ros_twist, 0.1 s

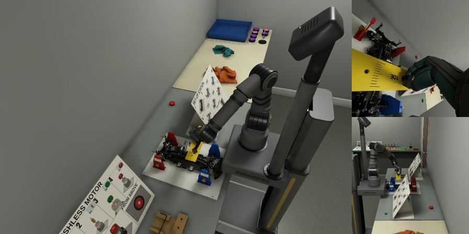R 312 151 191, -11 -27 -96, 84 -54 5, 10, tips 13 29 104, 18 52 105, 4 51 105. Base. Camera 68 870 1066, 32 -66 -68, -92 -39 -6

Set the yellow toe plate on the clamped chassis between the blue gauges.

twist: {linear: {x: -0.171, y: 0.040, z: -0.063}, angular: {x: 0.00, y: 0.00, z: 0.00}}
gripper: {position: 0.000}
thumb: {thumb_x: 0.000, thumb_y: 0.000, thumb_z: 0.000}
index: {index_x: 0.000, index_y: 0.000, index_z: 0.000}
middle: {middle_x: 0.000, middle_y: 0.000, middle_z: 0.000}
cmd_vel: {linear: {x: 0.000, y: 0.000}, angular: {z: 0.00}}
